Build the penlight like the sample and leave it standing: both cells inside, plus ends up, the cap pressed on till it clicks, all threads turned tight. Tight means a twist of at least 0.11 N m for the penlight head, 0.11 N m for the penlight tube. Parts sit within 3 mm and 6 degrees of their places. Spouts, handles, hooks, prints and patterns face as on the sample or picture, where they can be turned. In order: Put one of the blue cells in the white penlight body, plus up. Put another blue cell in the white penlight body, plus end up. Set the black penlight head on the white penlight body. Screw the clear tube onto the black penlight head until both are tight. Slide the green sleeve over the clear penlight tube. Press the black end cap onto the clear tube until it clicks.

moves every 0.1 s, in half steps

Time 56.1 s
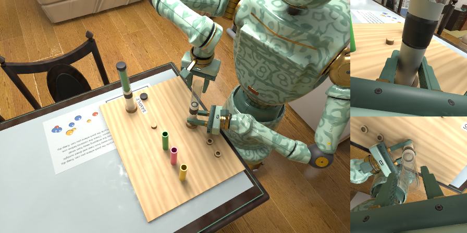C557 R516652377500600501404500528042e484607442 L511696378404513523523500597033e630693334

R501498502498390501500
R501500502500390500500
R500498500500392500500
R502498499499392498500
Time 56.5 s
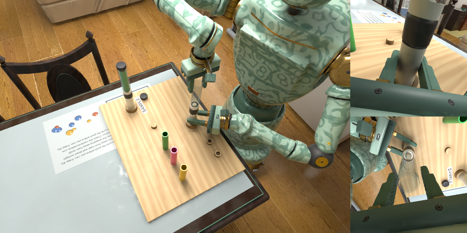C557 R516652377500600501415500447042e485603443 L511696378404513523523500597033e630693334

R501498502499392498500
R501500502498392501500
R500500500498392501500
R500498500500392500500
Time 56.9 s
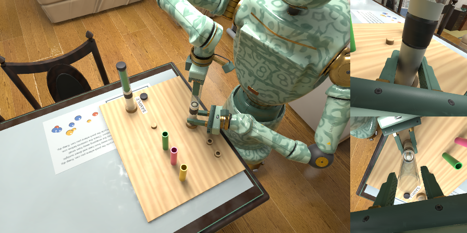C557 R517652377500600500471500404042e486601443 L511696378404513523523500597033e630693334

R500498500500392500500
R501500502500392500500
R501498502500398500500
R502498499500436500500
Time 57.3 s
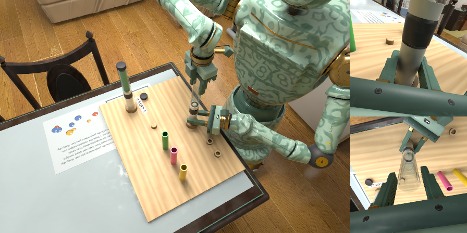C557 R516652377500600500558500418042e487599444 L511696378404513523523500597033e630693334

hold
R501500502
R501500502498500501500
hold
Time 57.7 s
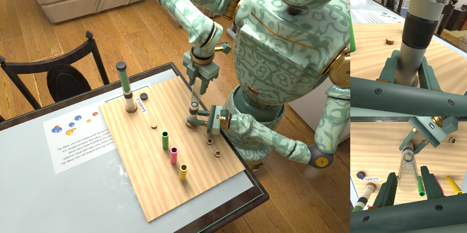C557 R516652377500600500565500424042e487598444 L511696378404513523523500597033e630693334

R500498500500500500500
hold
hold
R501500502500510500487
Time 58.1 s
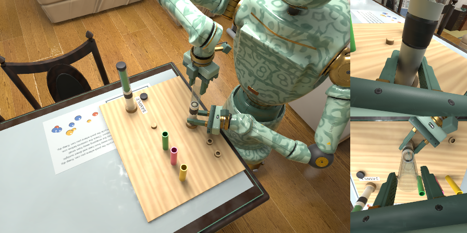C557 R516652377500600500565500424042e487598444 L511696378404513523523500597033e630693334

R501502502500524500500
R501502502500558500500
R501502502502592499500e493516498
R500502500502606499500
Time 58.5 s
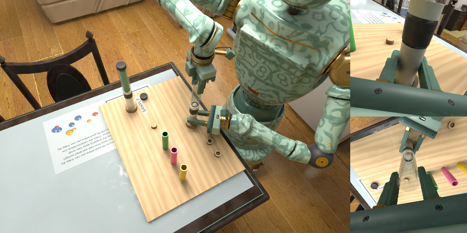C557 R517652377500600500529500404033e486600444 L511696378404513523523500597033e630693334

R500502500500608500500
R501502502500610500500
R501502502500610500500
R500502500502610499500
